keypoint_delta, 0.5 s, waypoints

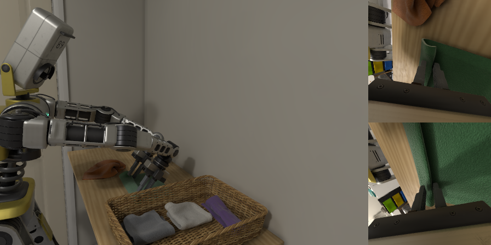R -157 502 953, -53 80 -29, 70 61 38, 18. L -231 499 1103, -54 79 -29, 70 61 38, 18. Base. Camera 532, 1 21 98, 100 -4 0

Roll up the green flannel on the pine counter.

R484464490535534519553523529 L484463491553525529535536519 B500500500
